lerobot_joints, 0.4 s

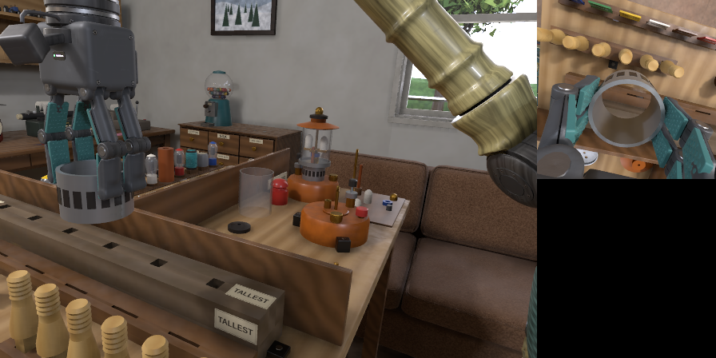R joints 141 26 41 94 -46 -73 -6, 765 -156 252, 0 -2 -100, 73 -69 2, 71. Torso joints 506. Camera 679 246 358, -24 -93 -27, -97 24 5
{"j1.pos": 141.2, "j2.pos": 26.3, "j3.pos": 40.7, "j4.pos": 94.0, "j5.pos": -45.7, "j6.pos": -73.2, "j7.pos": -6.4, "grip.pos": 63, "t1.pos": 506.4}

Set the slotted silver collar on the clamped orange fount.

{"j1.pos": 145.7, "j2.pos": 25.4, "j3.pos": 44.9, "j4.pos": 106.2, "j5.pos": -43.9, "j6.pos": -70.1, "j7.pos": -4.1, "grip.pos": 55, "t1.pos": 506.7}
